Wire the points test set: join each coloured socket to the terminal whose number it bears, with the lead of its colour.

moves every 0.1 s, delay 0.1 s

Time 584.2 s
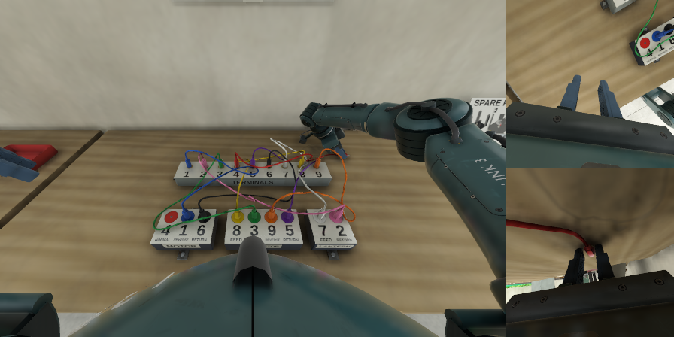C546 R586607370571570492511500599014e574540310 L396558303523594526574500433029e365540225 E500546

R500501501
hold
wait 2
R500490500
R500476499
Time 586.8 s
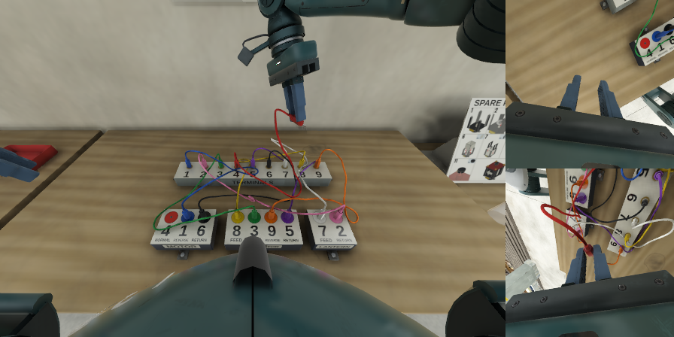C546 R519550331522587457460549578014e560500302 L396558303523594526574500433029e365540225 E500546

R466500486496496511500e491506504
Re497502502
R500500500
hold
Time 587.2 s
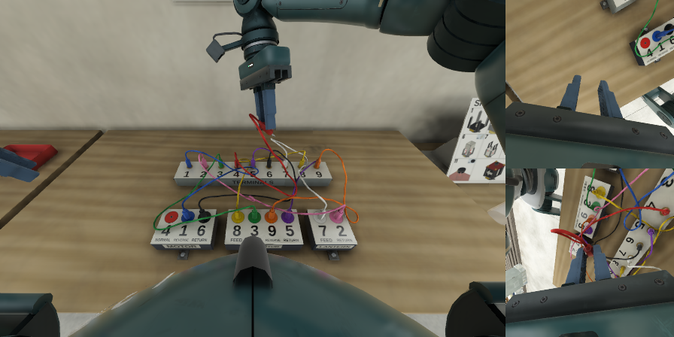C546 R508550326513587453450547573014e558501302 L396558303523594526574500433029e365540225 E500546

hold
hold
R477501492497497507500
R454502484494494514500e482509504
R442503480494493517500e476511505
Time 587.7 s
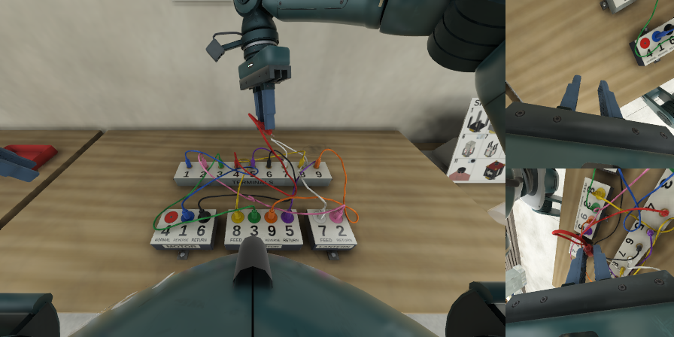C546 R504550325510587452447546572014e557502303 L396558303523594526574500433029e365540225 E500546

R442504480495494518500
R443508480496494518500
R444513481496494519500e479528509
R446519481497494519500e483536510
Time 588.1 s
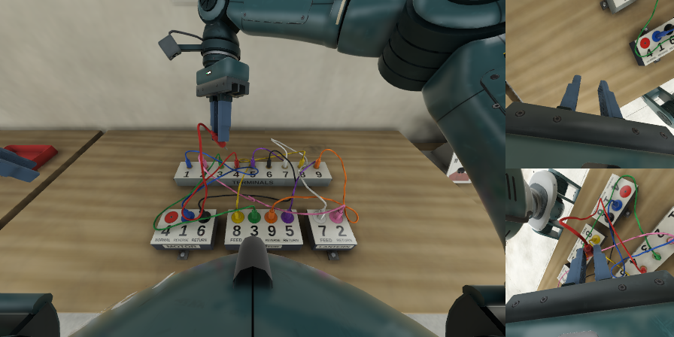C546 R480552316494584445430536562014e547508305 L396558303523594526574500433029e365540225 E500546

R450525481497494519500
R456532480498495519500e490540508
R462538481499496518500
R469545483499496517500
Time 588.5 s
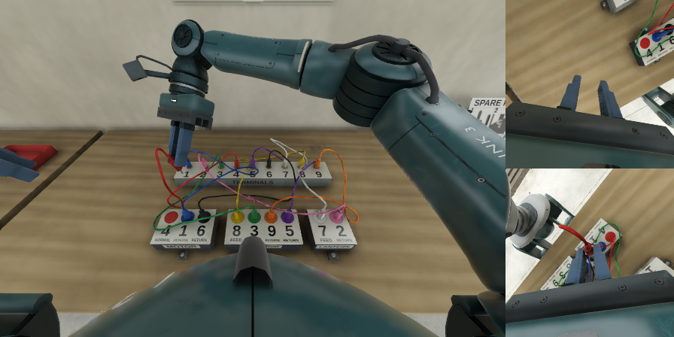C546 R459562308477577440418517554014e540523308 L396558303523594526574500433029e365540225 E500546

R476548485500496515500
R486542490500498509500
R494531496e498516500
R498517499e499506499
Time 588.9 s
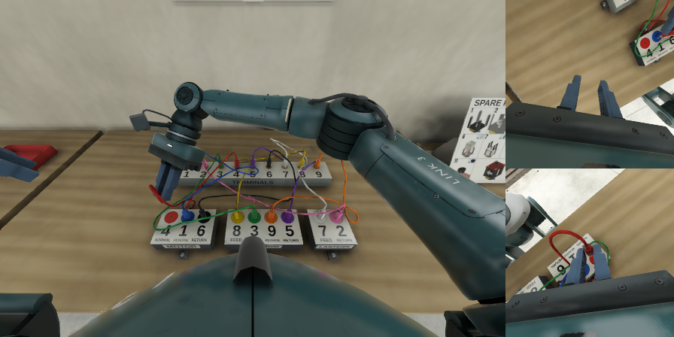C546 R449582301465570438413500550014e539541309 L396558303523594526574500433029e365540225 E500546

Le501502500
R500500500
hold
hold
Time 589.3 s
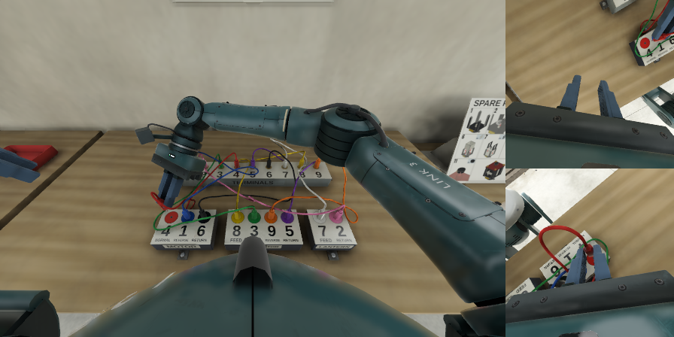C546 R448585301465570438413500550014e538542309 L396558303523594526574500433029e365541225 E500546

R500508500
R500516500
R500516500
R500511500
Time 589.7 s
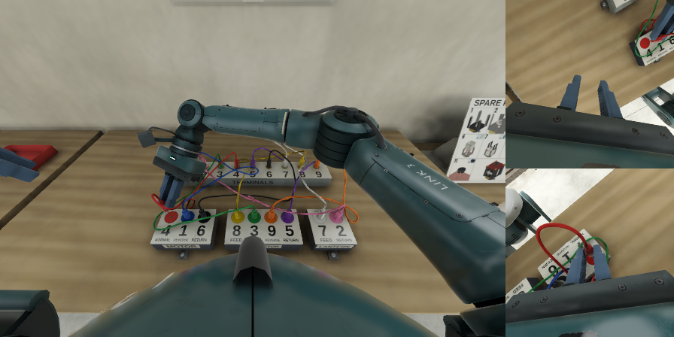C546 R448589301465570438413501550014e538545309 L396558303523594526574500433029e365541225 E500546

hold
R500502500
hold
hold
R500501500e501495500
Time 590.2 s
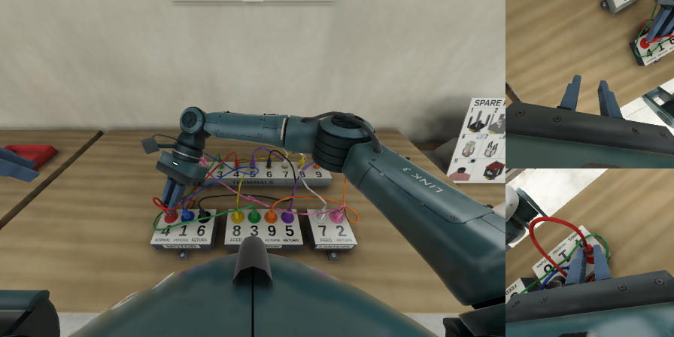C546 R448591301465570438413500550014e538546309 L396558303523594526574500433029e365540225 E500546

R500502499e501497500
R500505500
R500506500
R500509500
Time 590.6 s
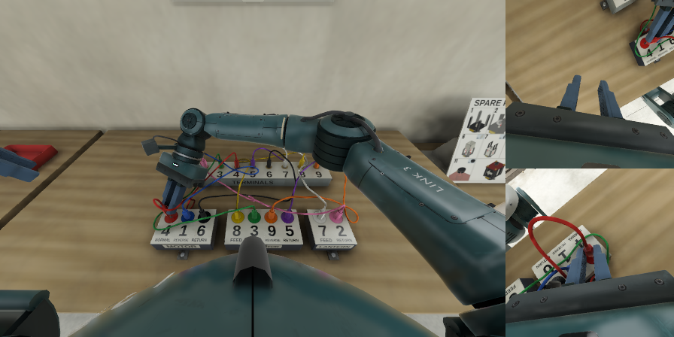C546 R448593301465570438413500550014e538546309 L396558303523594526574500433029e365541225 E500546

R500509500
R500508500
hold
hold
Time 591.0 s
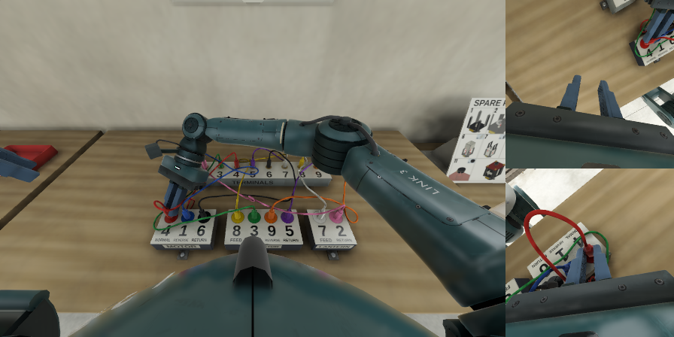C546 R448595301464570438413500550014e538547309 L396558303523594526574500433029e365541225 E500546

R500508500
R500511500
R500514500
R500516500
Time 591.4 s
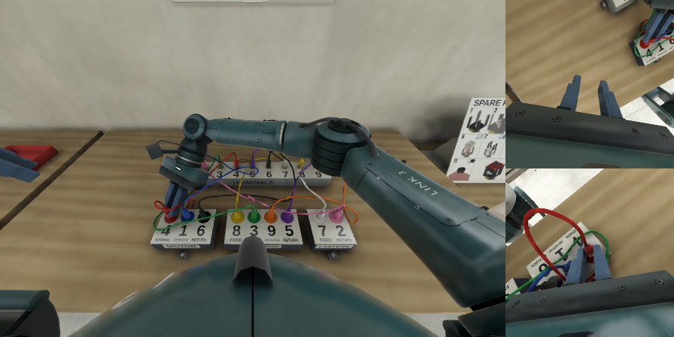C546 R448595301464569437413500550014e537548309 L396558303523594526574500433029e365541225 E500546

R500514500
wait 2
R500506500
R500500500
R500499500
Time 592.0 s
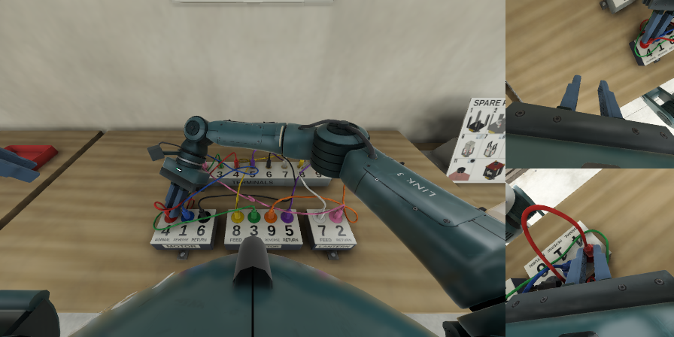C546 R448596301464569437413500550014e538548309 L396558303523594526574500433029e365541225 E500546

hold
hold
hold
R501499500501500500516
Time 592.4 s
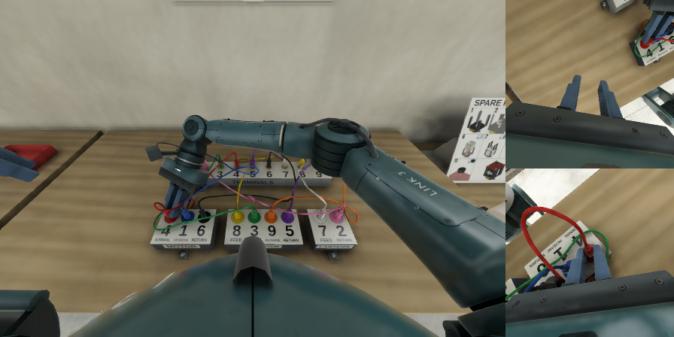C546 R448596301465570438413500550014e538548309 L396558303523594526574500433029e365541225 E500546

hold
hold
R500500501
R500499501
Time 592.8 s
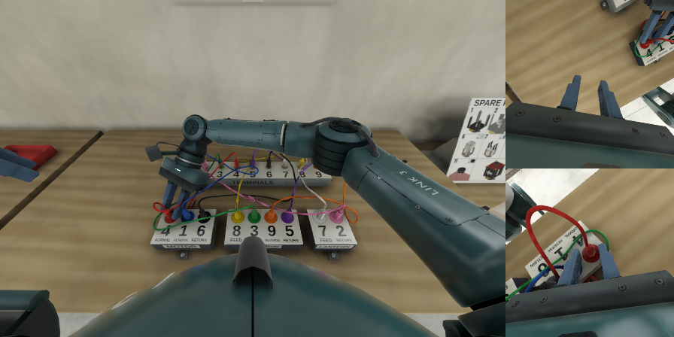C546 R448596301465571439413500550030e538548309 L396558303523594526574500433029e365541225 E500546

R503490504
R509480508500501499500e508487503
R519470513500505496500e517476506
R528464514501510492500e529468506 Le500499501
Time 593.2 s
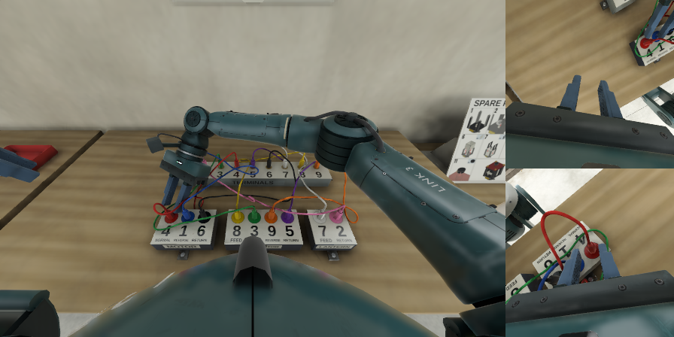C546 R452589304465572440415502552030e542543310 L396559303523594526574500433029e365541225 E500546

R536464513502513490500e537464505
R541467511502515489500
R544471508502516489500
R546474506502516490500
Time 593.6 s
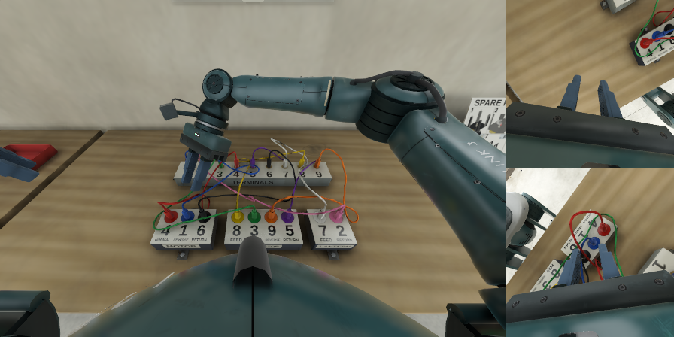C546 R468574309464579450429512570030e559528311 L396558303523594526574500433029e365540225 E500546

R548478504502516490500e546472490
R547482503502515491500e543474487
R530489501501509494500
hold
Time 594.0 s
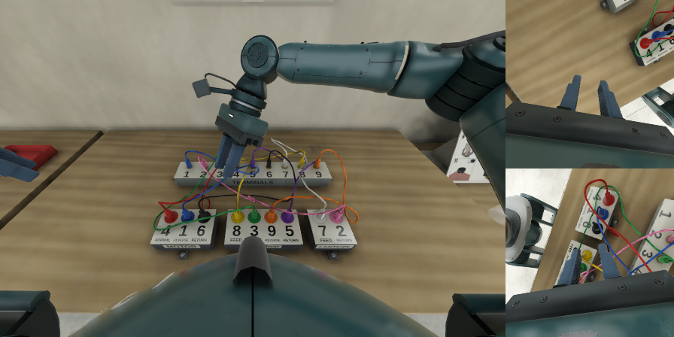C546 R486566311465585460446516583030e576518307 L396558303523594526574500433029e365540225 E500546

R500501500
hold
R500500500
hold
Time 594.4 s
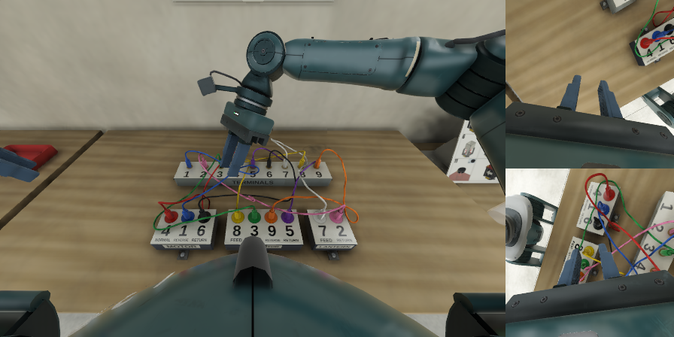C546 R486567310465585460446517583030e576518307 L396558303523594526574500433029e365540225 E500546

R511497501501504498500
R531491501502510495500
R548487501502515493500e543482478
R553486500503517493500e546481472
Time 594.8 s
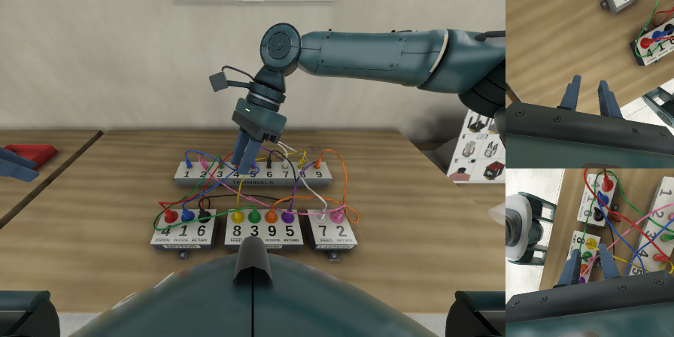C546 R497564311466588466458518589030e586514302 L396558303523594526574500433029e365540225 E500546

R552488499503518493500e545486469
R552490498502518493500e544492467
R553491498502518494500e542496465
R553492498503518495500e540499463
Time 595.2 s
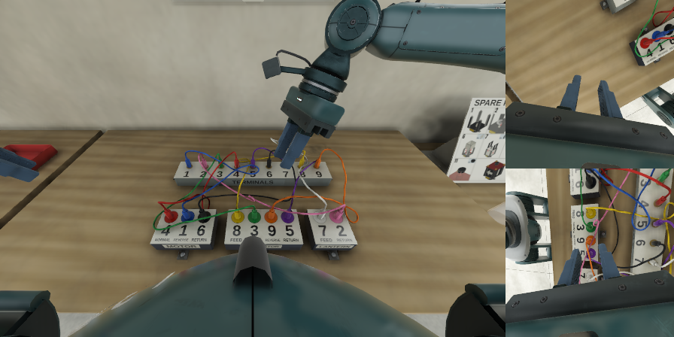C546 R520559310467592479485517597030e605510288 L396558303523594526574500433029e365540225 E500546

R553493497503518495500e538503461
R553494496503518495500e534507460
R553495496503518496500e531512459
R553495496503518496500e529516459
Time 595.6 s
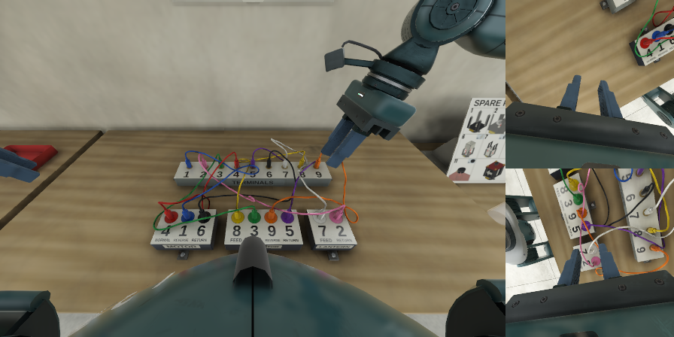C546 R542556309469595492512512599030e621513271 L396558303523594526574500433029e365540225 E500546

R553496496503518497500e526520459
R553498496503518498500
R553499496503518498500
R553499496503519498500
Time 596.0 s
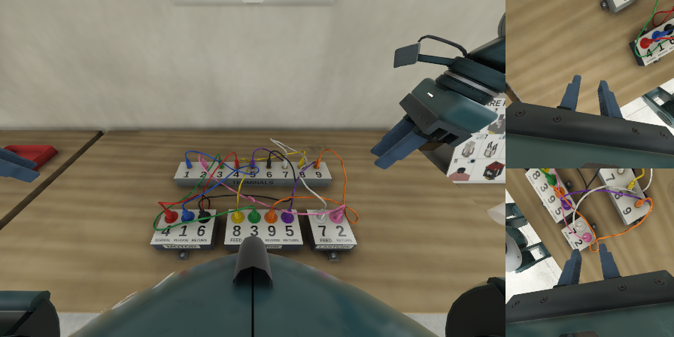C546 R564555307471596505538507592030e631524253 L396558303523594526574500433029e365540225 E500546

R553499496504519499500
R553501495504518500500
R554502495504518500500
R554504495504519500500
